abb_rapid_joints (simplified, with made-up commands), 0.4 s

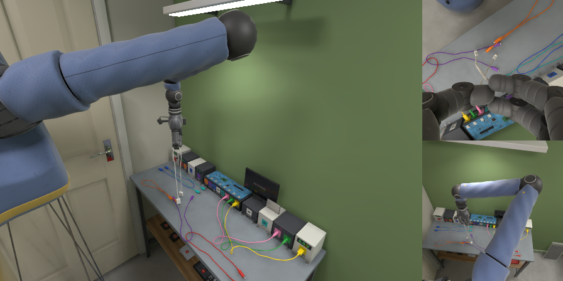R joints 109 33 -115 120 -70 7 128, 645 -128 344, 0 0 -100, 68 73 0, 0, tips 0 -9 159, 15 4 160, -15 5 160. Torso joints 891. Base. Camera 37 -882 814, 69 60 -41, 66 -75 1
MoveAbsJ [109.2,33.5,-114.6,120.3,-70.4,6.8,127.8], v10, fine, tool0;
g_MoveTo 0.0;
Set_thumb [0.0,-9.4,158.8];
Set_index [15.2,4.4,160.1];
Set_middle [-15.2,4.9,160.3];
Set_torso [891.0];
Set_base [0.0,0.0,0.0];

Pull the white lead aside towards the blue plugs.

Set_thumb [0.0,-3.0,155.0];
Set_index [15.2,-0.4,157.2];
Set_middle [-15.2,-0.8,157.5];
